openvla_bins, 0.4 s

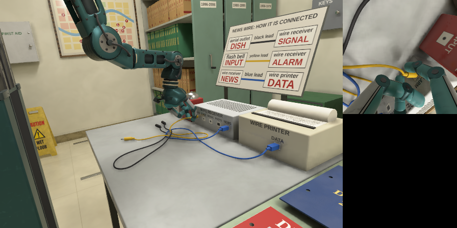R 69 19 864, 51 74 44, 73 -65 23, 27, tips 0 30 106, 16 9 152, -15 9 152. Base. Camera 298, -8 -96 -27

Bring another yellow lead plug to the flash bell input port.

117 115 119 128 125 127 47 128 128 128 128 128 128 128 128 128 128 128 128
